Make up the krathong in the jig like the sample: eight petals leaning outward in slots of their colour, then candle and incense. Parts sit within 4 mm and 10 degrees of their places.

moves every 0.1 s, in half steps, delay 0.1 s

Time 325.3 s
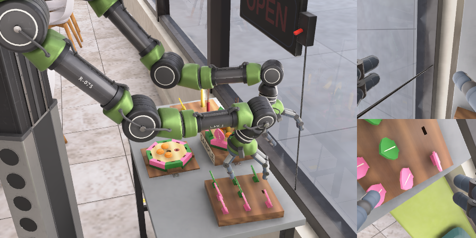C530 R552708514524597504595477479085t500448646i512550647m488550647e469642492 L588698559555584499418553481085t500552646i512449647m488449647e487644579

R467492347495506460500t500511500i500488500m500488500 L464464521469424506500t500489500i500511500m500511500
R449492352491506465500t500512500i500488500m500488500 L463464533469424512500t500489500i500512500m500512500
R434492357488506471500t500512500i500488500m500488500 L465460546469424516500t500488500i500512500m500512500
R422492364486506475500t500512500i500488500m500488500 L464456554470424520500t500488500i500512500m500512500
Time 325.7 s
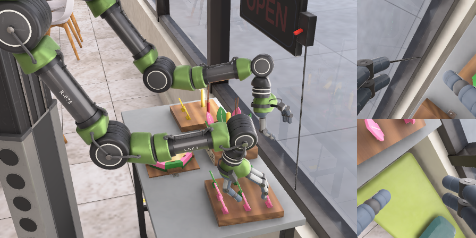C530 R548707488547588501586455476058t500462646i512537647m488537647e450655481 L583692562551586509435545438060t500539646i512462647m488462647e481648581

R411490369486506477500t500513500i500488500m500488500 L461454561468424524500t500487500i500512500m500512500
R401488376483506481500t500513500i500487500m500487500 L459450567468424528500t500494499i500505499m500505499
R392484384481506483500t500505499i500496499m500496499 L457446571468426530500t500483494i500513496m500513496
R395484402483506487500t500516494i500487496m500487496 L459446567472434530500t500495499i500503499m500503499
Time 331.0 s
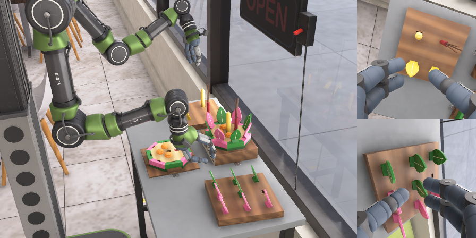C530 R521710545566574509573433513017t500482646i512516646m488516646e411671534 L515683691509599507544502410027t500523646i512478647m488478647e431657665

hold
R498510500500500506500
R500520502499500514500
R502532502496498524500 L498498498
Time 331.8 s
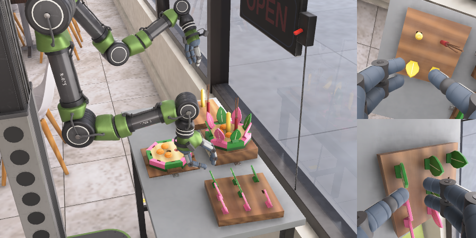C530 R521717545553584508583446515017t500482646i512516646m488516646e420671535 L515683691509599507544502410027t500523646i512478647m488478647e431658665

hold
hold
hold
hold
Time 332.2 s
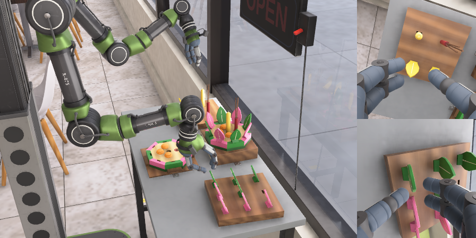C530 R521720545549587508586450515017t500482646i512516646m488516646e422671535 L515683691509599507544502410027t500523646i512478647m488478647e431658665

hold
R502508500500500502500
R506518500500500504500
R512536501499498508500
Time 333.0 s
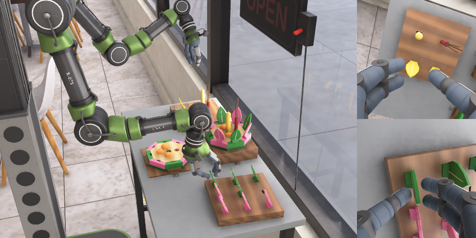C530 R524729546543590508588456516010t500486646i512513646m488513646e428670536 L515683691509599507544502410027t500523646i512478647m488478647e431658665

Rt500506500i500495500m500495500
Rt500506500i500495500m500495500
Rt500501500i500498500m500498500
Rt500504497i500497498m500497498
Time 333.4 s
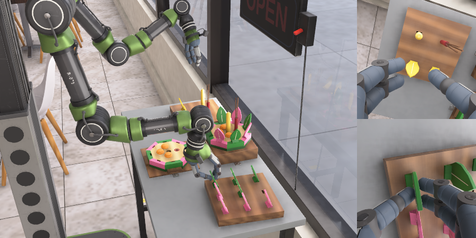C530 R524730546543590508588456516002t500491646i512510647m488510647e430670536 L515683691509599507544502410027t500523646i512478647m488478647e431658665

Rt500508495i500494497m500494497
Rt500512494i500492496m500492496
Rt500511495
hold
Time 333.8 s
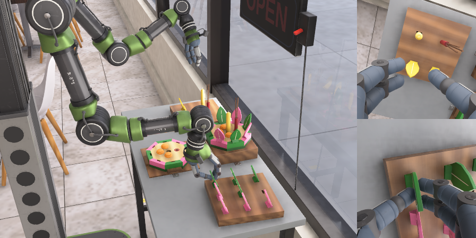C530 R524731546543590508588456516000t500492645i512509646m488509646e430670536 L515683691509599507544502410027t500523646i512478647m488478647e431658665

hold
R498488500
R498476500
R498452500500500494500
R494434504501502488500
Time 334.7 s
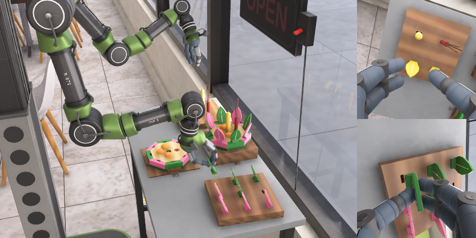C530 R522718549550586507585449512000t500492645i512509646m488509646e424671536 L515683691509599507544502410027t500523646i512478647m488478647e431658665

R431486617510570507500
R429496621507578515500
R429500621503582518500
R429500621499584518500
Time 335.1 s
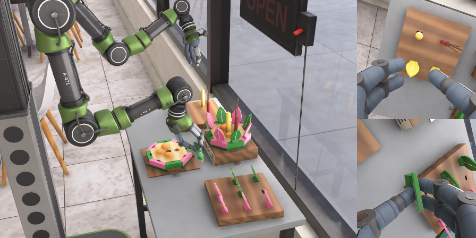C530 R510714570549587490583450474000t500492645i512509646m488509646e419671536 L515683691509599507544502410027t500523646i512478647m488478647e431658665

R429500621499586514500
R427500621501588508500
R427502621502588502500
R427502621502586500500
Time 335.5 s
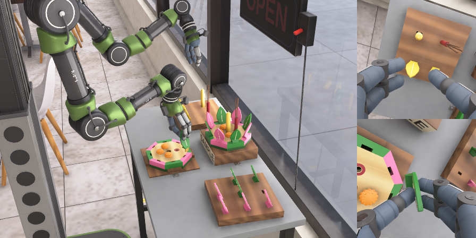C530 R498715590531589468563455437000t500492645i512509646m488509646e424670542 L515683692509599507544502410027t500523646i512478647m488478647e431658665

R427502623502578500500
R427506621504566500500
R434516605504546500500
R446526584502528500500
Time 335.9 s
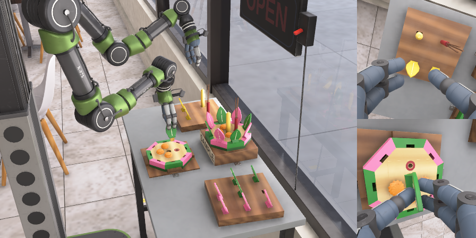C530 R488715608517589458533455417000t500492645i512509646m488509646e428669551 L515683692509599507544502410027t500523646i512478647m488478647e431658665

R464530554502514500500t500509496i500492497 L498498498
R480528527
R491520507
hold
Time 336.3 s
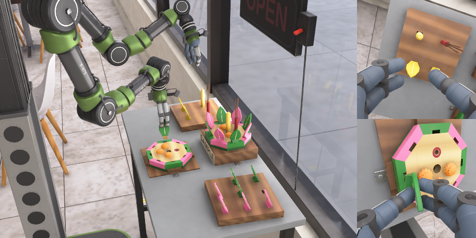C530 R480721620511590457522455413000t500492645i512509646m488509646e429667557 L515683692509599507544502410027t500523646i512478647m488478647e431658665

hold
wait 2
R498500498
R496506498
R494510496500498500500
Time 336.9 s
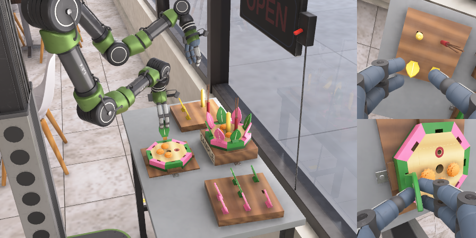C530 R480722620511590457522456413000t500492645i512509646m488509646e429667557 L515683692509599507544502410027t500523646i512478647m488478647e431658665

R494512496
R496512496
R496512498
R498514498
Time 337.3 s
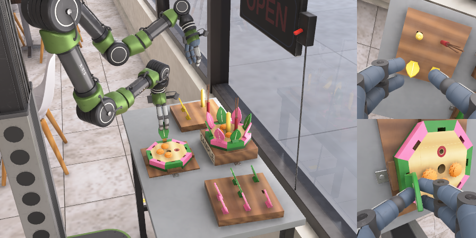C530 R480724620511590457523456413000t500492645i512509646m488509646e429667557 L515683692509599507544502410027t500523646i512478647m488478647e431658665

R498514498
R498514498
R498512498
R498512498
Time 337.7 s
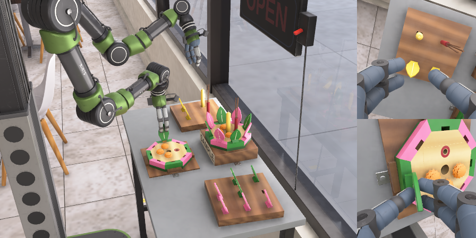C530 R479726620511590457523456413000t500492645i512509646m488509646e429667557 L515683692509599507544502410027t500523646i512478647m488478647e431658665

R498512498
hold
hold
hold
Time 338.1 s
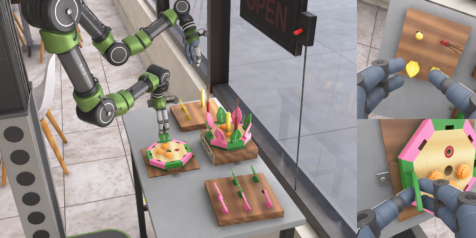C530 R479728620511590457523456413000t500492645i512509646m488509646e429667557 L515683692509599507544502410027t500523646i512478647m488478647e431658665

Rt500507497i500493497m500494497
Rt500503499i500497499m500497499
Rt500499500i500501500m500501500
Rt500498500i500502500m500502500
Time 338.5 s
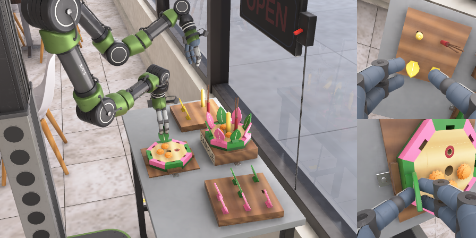C530 R479728620512590457523456413001t500492645i512509646m488509646e429667557 L515683692509599507544502410027t500523646i512478647m488478647e431658665

Rt500497500i500503500m500503500
Rt500496500i500504500m500504500
R500500498t500493500i500506500m500506500
Rm500504500
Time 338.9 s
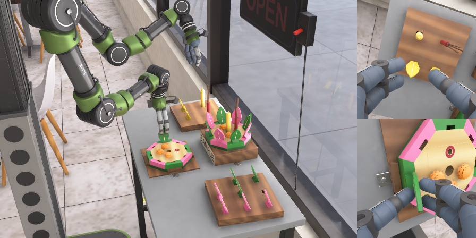C530 R479728620512590457523456413007t500488645i512512646m488512646e429667557 L515683692509599507544502410027t500523646i512478647m488478647e431658665

Ri500503500m500503500
hold
R498498498
R498488502t500499500
R496476506
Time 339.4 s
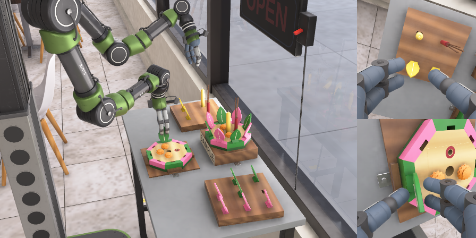C530 R480729620512590457523456413017t500483645i512517646m488516646e429667557 L515683692509599507544502410027t500523646i512478647m488478647e431658665

R495452514
R493432520
R497422510500498500500
R507428490500494500500
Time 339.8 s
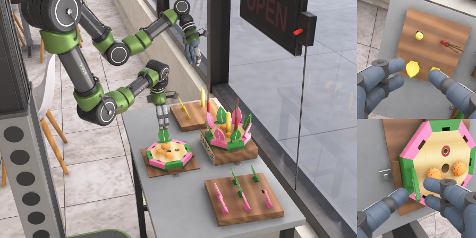C530 R479722622512590458523456413018t500482645i512517646m488517646e429667558 L515683692509599507544502410027t500523646i512478647m488478647e431658665

R523446454500486500500
R540466417500474500500
R553486384498458500500
R558500364498442500500
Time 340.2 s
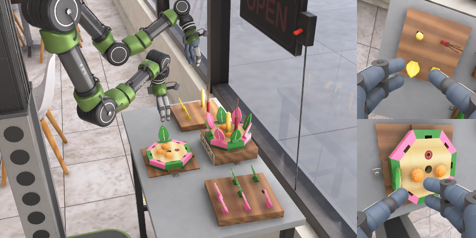C530 R482712617515590459529456415018t500482645i512517646m488517646e429668555 L515683692509599507544502410027t500523646i512478647m488478647e431658665

R561506356498430500500
R561508356500422500500
R563510356500420498500
R563510356500420496500
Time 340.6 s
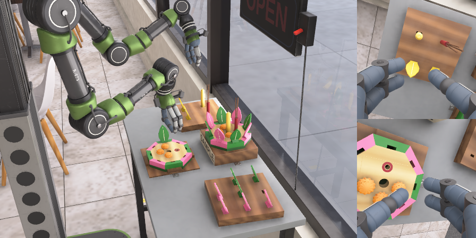C530 R493712594529590467558456432018t500482645i512517646m488517646e424670543 L515683692509599507544502410027t500523646i512478647m488478647e431658665

R563510356501422490500
R563510354501422484500
R561510352497422480500
R563510352491422481500
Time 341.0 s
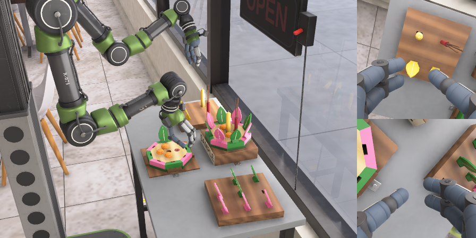C530 R504714570544588486581454464018t500482645i512517646m488517646e416671535 L515683692509599507544502410027t500523646i512478647m488478647e431658665

R565510352487428487500
R567512354486438495500
R562514368488456503500
R552516388489472507500
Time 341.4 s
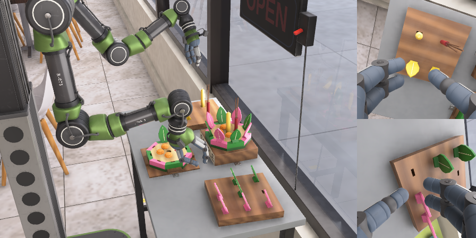C530 R515716545554584504584446503018t500482645i512517646m488517646e415671535 L515683692509599507544502410027t500523646i512478647m488478647e431658665

R538518419493486510500
R524518448495496508500
R512512473498500506500
hold
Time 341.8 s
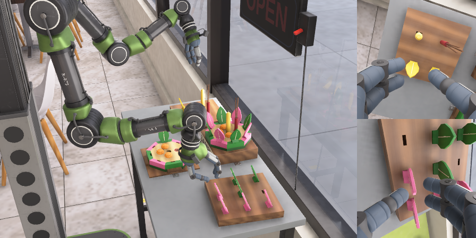C530 R523719530549587508586451516018t500482645i512517646m488517646e425671534 L515683691509599507544502410027t500523646i512478647m488478647e431658665

hold
hold
hold
hold
R502508500
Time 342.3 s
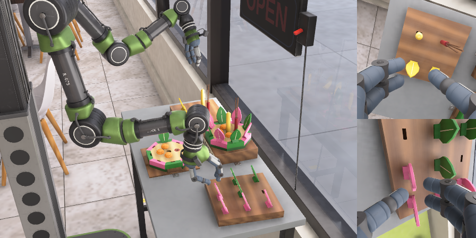C530 R523720528547588507586452516018t500482645i512517646m488517646e426670533 L515683692509599507544502410027t500523646i512478647m488478647e431658665

R506520500500500502500
R514538503502500506500
R518550503501502508500t500503500i500496500m500497500
R518548503t500504500m500496500
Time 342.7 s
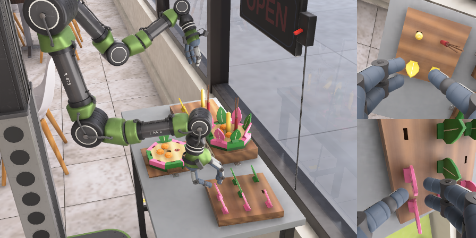C530 R525724529546589507587454515018t500482645i512517646m488517646e428670533 L515683691509599507544502410027t500523646i512478647m488478647e431658665

R512538503500500504500i500496500
R506520500t500504500i500495500m500496500
Rt500504500m500496500
Rt500504500i500496500m500496500
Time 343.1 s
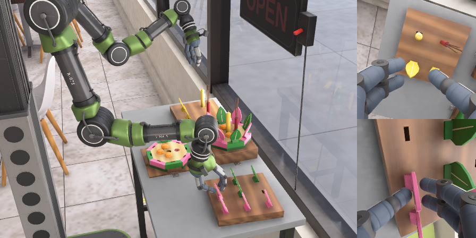C530 R527730529543590507589456515009t500486645i512512646m488512646e432669533 L515683691509599507544502410027t500523646i512478647m488478647e431658665

Rt500504500i500495500m500496500
Rt500504500i500495500m500496500
Rt500499500i500499500m500495500
Rt500503499i500498499m500498499
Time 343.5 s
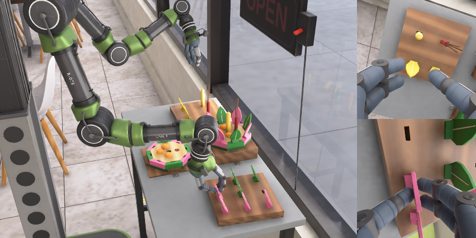C530 R527730529543590507589456515002t500490646i512508647m488509647e432669533 L515683691509599507544502410027t500523646i512478647m488478647e431658665

R498500500t500507496i500495497m500495497
Rt500512495i500492496m500494496
Rt500510495
R498492500m500493497
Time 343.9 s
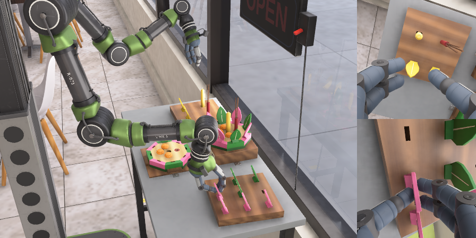C530 R527731529543590507589456515000t500491645i512508646m488508646e432669533 L515683691509599507544502410027t500523646i512478647m488478647e431658665

R498482500t500509496
R498462500500500498500
R496440502501500492500
R485426515501502486500
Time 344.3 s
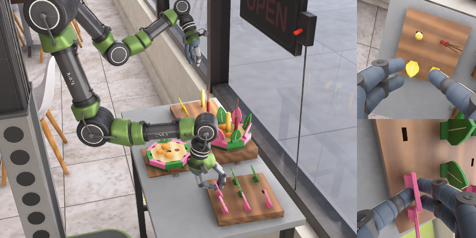C530 R527727529544590507588456515000t500491644i512508646m488509646e432669533 L515683691509599507544502410027t500523646i512478647m488478647e431658665

R469430536499504480500
R445446566501510480500
R425468595505518484500
R409484616509528493500
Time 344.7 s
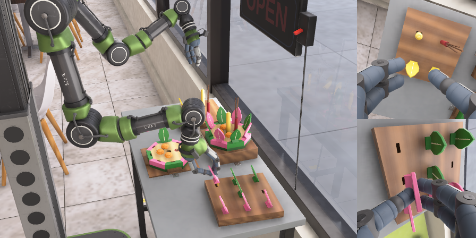C530 R522716536553585505584447512000t500491644i512508646m488509646e423671534 L515683691509599507544502410027t500523646i512478647m488478647e431658665

R400494627512536499500
R398498631512540507500
R398500631509542513500
R398502633505542516500
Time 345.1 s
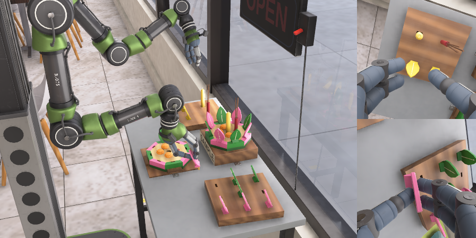C530 R508715555555584500583445494000t500491644i512508646m488509646e409671533 L515683692509599507544502410027t500523646i512478647m488478647e431658665

R398502633501540518500
R398502633499540518500
R398502633497540514500
R398504633497538510500
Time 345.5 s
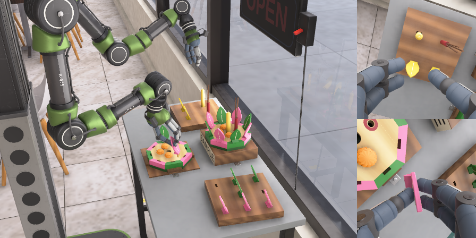C530 R489715580544589486584454471000t500491644i512508646m488509646e410671531 L515683692509599507544502410027t500523646i512478647m488478647e431658665

R398504633500532506500
R405512621502524502500
R418522602502516502500
R441530572
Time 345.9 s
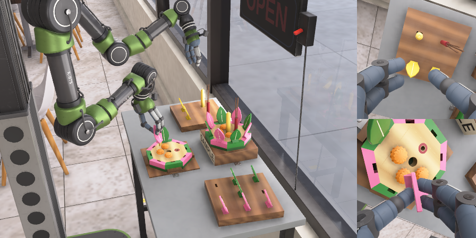C530 R472716602539589477578455457000t500491644i512508646m488509646e415671536 L515683692509599507544502410027t500523646i512478647m488478647e431658665

R465532544
R485526519
R496516506
R498506500502500500500
